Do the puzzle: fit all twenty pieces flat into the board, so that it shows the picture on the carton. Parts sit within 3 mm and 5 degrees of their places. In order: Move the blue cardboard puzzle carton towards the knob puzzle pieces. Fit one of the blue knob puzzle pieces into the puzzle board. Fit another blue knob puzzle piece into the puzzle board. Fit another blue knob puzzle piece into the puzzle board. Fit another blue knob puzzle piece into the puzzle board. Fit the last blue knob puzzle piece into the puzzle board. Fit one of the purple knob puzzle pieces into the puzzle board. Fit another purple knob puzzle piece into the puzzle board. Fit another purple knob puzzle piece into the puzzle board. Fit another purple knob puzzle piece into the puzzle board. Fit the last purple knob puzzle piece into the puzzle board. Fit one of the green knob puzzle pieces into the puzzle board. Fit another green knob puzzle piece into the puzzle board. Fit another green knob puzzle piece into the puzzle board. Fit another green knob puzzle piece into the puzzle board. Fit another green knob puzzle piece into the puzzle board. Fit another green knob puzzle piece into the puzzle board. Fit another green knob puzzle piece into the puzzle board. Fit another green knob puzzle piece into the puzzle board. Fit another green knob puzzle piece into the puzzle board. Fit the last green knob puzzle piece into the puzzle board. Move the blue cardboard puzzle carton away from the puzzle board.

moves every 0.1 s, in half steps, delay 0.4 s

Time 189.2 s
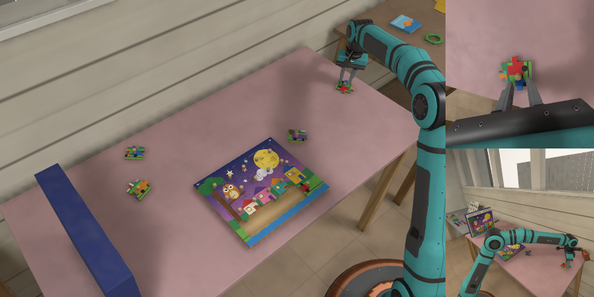C550 R628771571500600500405500530026

hold
hold
hold
hold
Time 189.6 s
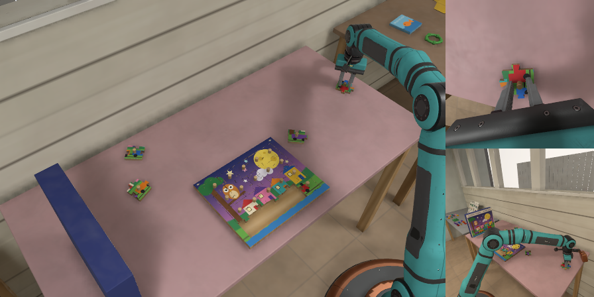C550 R627773568500600500405500530026

hold
R499484496500498500500
R498470492
R492446482500490500500
R483434466502482499500
R469436438502466499500
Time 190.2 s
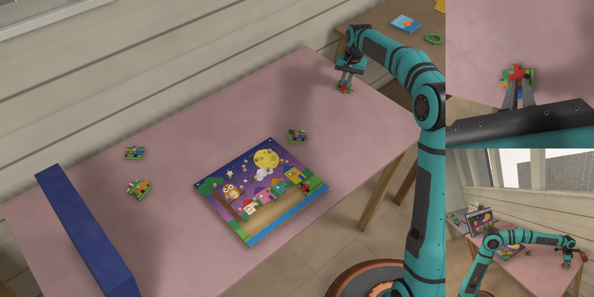C550 R627773568500600500405500531011

R455448411500452500500
R446466389500440500500
R441480377498432500500
R438488371500428500500
